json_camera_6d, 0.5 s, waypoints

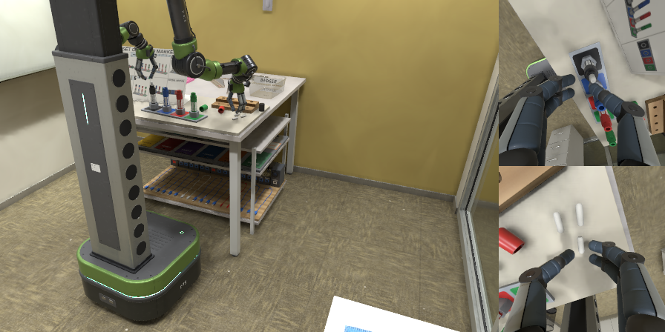R -64 -277 1925, -1 89 45, 72 32 -61, 20, tips 0 -19 145, 12 18 147, -12 18 147. L -509 -449 1967, -2 89 45, 79 -26 55, 20, tips 0 19 145, 12 -18 147, -12 -18 147. Base. Camera 1437, 2 -89 -45
{"right": {"position": [-0.064, -0.277, 1.925], "rotation": [0.693, -0.316, 0.648, 0.721, 0.322, -0.614], "gripper": 0.020, "thumb": [0.000, -0.019, 0.145], "index": [0.012, 0.018, 0.147], "middle": [-0.012, 0.018, 0.147]}, "left": {"position": [-0.509, -0.449, 1.967], "rotation": [-0.610, -0.365, 0.704, 0.792, -0.262, 0.551], "gripper": 0.020, "thumb": [0.000, 0.019, 0.145], "index": [0.012, -0.018, 0.147], "middle": [-0.012, -0.018, 0.147]}, "base": [0.000, 0.000, 0.000]}

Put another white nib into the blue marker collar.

{"right": {"position": [-0.066, -0.244, 1.942], "rotation": [0.693, -0.317, 0.647, 0.721, 0.321, -0.614], "gripper": 0.021, "thumb": [0.000, -0.020, 0.145], "index": [0.012, 0.019, 0.146], "middle": [-0.012, 0.018, 0.147]}, "left": {"position": [-0.509, -0.449, 1.967], "rotation": [-0.610, -0.364, 0.704, 0.792, -0.262, 0.551], "gripper": 0.020, "thumb": [0.000, 0.020, 0.146], "index": [0.012, -0.018, 0.147], "middle": [-0.012, -0.018, 0.147]}, "base": [0.000, 0.000, 0.000]}
